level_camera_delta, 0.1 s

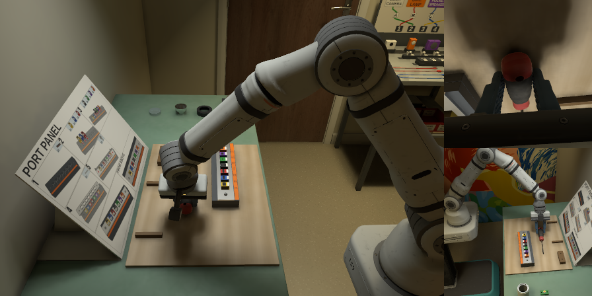R -75 642 612, 1 93 38, -100 1 1, 33. Base. Camera 674, 2 60 80, 100 -3 0

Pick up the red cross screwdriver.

R500499500500500500468
